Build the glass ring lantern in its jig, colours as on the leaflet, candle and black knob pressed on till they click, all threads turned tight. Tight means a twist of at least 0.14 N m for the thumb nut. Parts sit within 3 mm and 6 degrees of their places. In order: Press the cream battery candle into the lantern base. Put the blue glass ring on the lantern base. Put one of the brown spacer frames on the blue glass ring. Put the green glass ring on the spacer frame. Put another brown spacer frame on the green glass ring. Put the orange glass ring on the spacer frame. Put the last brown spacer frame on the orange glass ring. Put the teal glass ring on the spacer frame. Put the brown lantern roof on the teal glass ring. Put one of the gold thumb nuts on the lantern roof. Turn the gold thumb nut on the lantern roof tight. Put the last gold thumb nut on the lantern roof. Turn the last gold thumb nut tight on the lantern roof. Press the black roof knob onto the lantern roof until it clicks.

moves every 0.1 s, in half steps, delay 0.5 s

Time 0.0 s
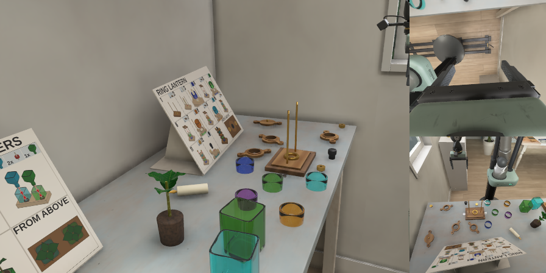C520 R642558499500600500547500589110e619466419

hold
R482504497500504500500
R456512492500512502500
R428520488502522502500
R407526483502532502500
R397528480502538502500
R395528480504540504500
R395530480504542504500
R395530482504546504460
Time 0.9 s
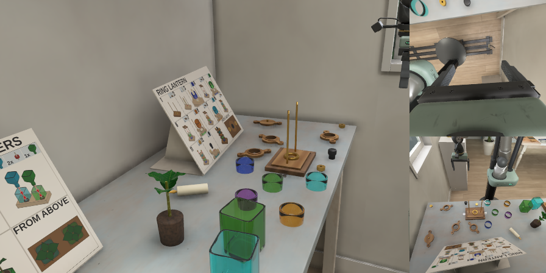C520 R633561498499600501555500584110e618465416

R395530482504548504460
R395528480504550504460
R397528482504554502480
R397530482506554502500
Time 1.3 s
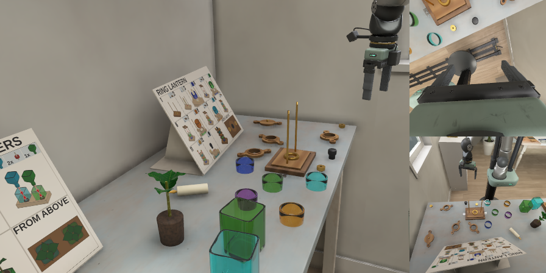C520 R610567493498600503577500564110e615464413

R397530482506554502500
R397530480506556502500
R397530482506556500500
R397530482506558500500
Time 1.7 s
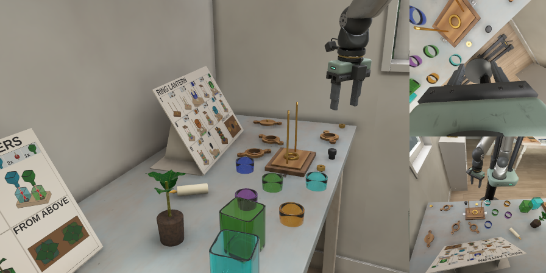C520 R587574489498600507595500530050e610465413

R399528483506558500500
R399530481506556498500
R399530481506556498500
R399530481504556498500
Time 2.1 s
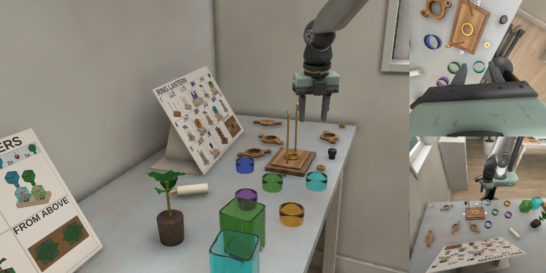C520 R564581485502599512599499489050e599467416

R399530479504554498500
R399532479504552498500
R399532479504550496500
R399530481504548496500
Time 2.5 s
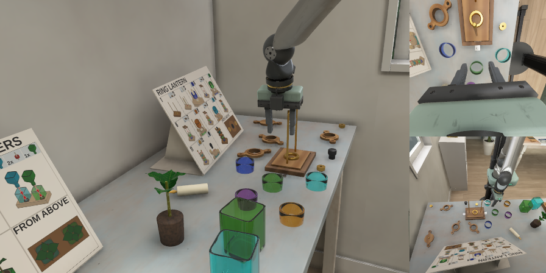C520 R541587481509599514585499448050e581474417

R397532480504546496500
R399532479502544498500
R399534479502540498500
R399534479502536498500
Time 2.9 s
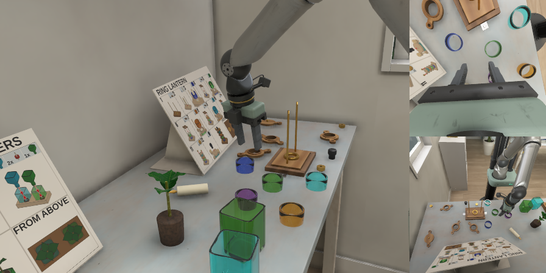C520 R519594476517598512558499419050e561486416

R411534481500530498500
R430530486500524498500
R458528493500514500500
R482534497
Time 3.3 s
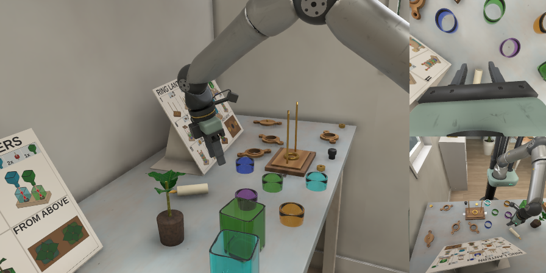C520 R496601471523597507528500404050e545503416

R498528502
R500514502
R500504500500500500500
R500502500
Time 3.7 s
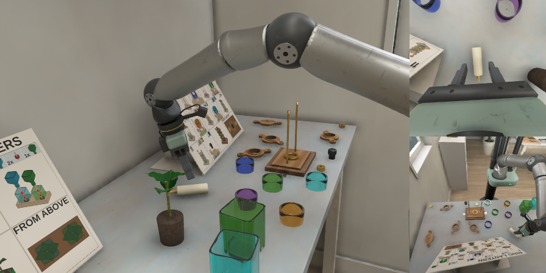C520 R481608468526596503510500400050e536520418

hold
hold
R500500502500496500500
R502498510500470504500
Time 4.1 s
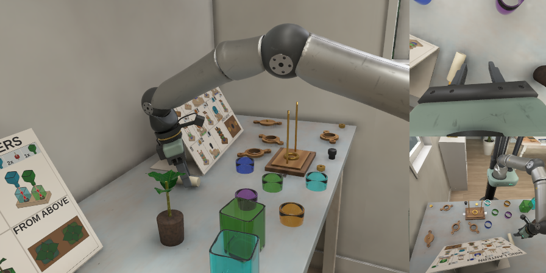C520 R480612468526597502510500400050e535522419

R501498518498444506500
R503496518498432506500
R501498518498430508487
R502498514496430508500
R500498514494430506500
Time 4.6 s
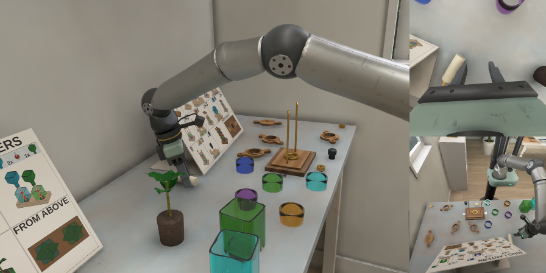C520 R480612468526597503514500401050e535521419

R500498514494428504500
R502498512494428504500
R502500512494428504500
R500498512492428504500
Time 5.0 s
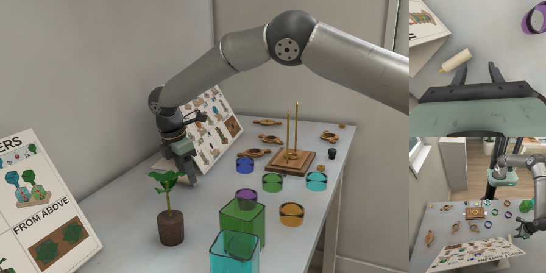C520 R481611472516598512561500421050e539513420

R502498510492428502500
R502498512492428500500
R502500510492428498500
R504502512492428498500
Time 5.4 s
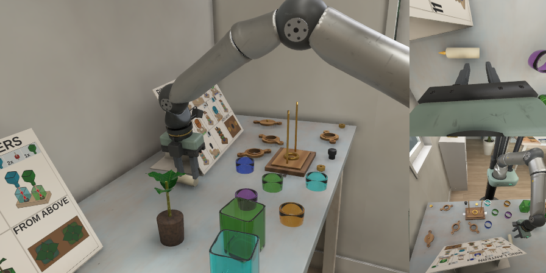C520 R481611475505599513593500464037e545508425

R506502512492428498500
R506502512494430496500
R504504510494440496500
R502504508496450496500e511516530
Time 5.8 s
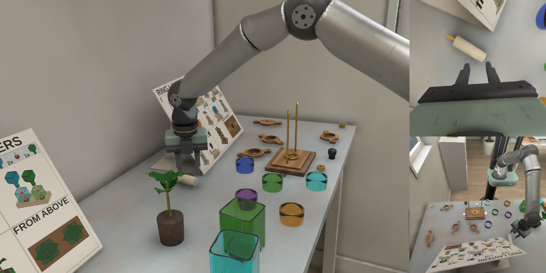C520 R481611478499600509598500518037e550507434

R504506506498466498500e507512522
R502504504498478498500
R500504500498488498500
hold
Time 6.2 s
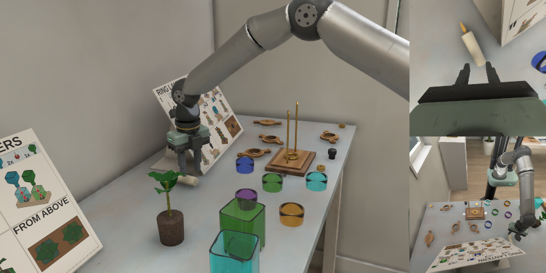C520 R482611480498600502575500566037e553509441

R502502500500498500500
hold
R500500500
hold
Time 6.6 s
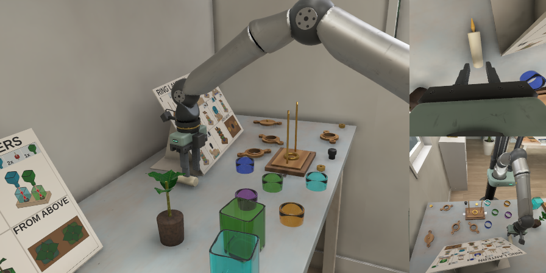C520 R483612481500600500557500582037e554511445

R500502500
R500516500
R502530502
R502536502
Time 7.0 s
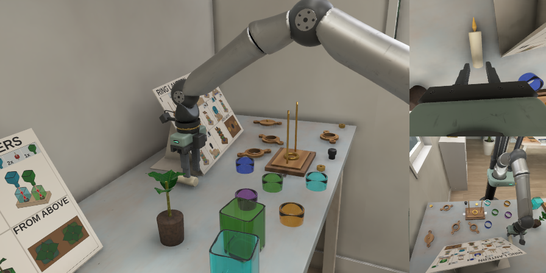C520 R483612481500600500556500583037e554511445

R500532500
R498524500
R500514500
R500508500
hold
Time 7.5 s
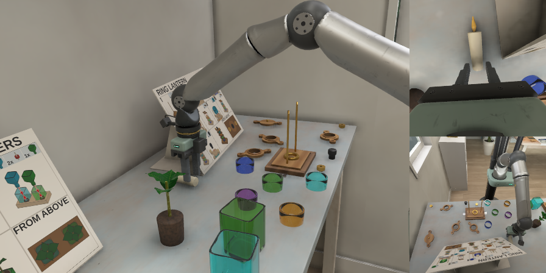C520 R483618481500600500556500583037e553514446

R500502500
R500500500500500500463
hold
hold
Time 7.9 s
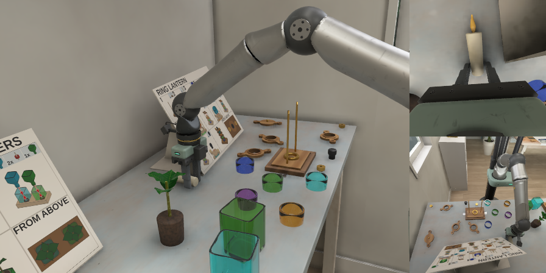C520 R483622481500600500556500583037e551516446

hold
hold
hold
R500480496500502500500
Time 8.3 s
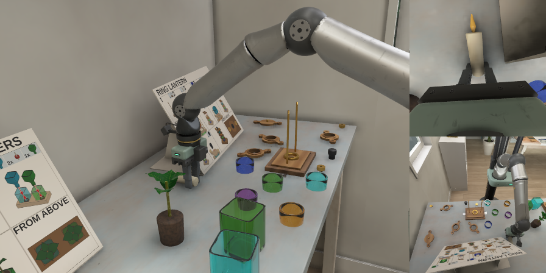C520 R483622481500600500556500583026e551516446

R498460490500508500500
R495456472500520500500
R492466454500532500500
R490474446500536500500
R492482448500536500500
R490498450500538500500
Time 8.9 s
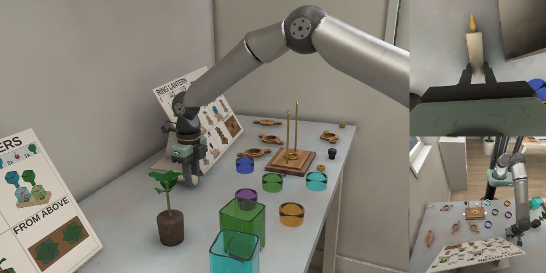C520 R483618480500600500558500581026e552513445

R490512452500536500500
R493536466500528500500
R499550484500520500500
R500542494500510500500
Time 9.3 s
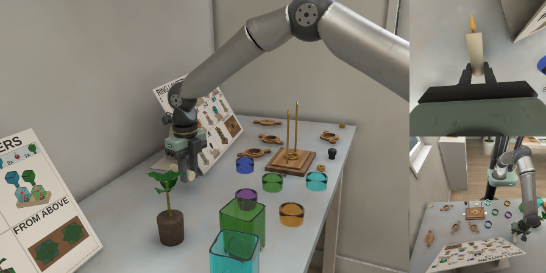C520 R481612470500600500577500564026e551507437

R500522498
R500510500
R500506502
hold
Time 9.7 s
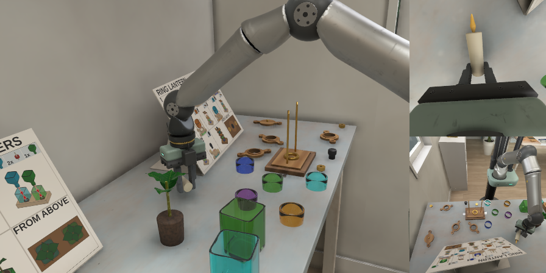C520 R479619462500600500589500545026e548508432

hold
hold
R500500500500502500516
hold
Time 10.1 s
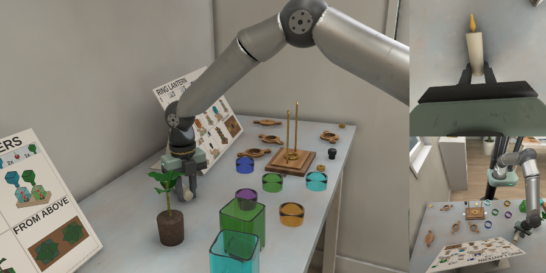C520 R479622462500600500590500544026e547510432

R500500500500500500500
hold
hold
hold
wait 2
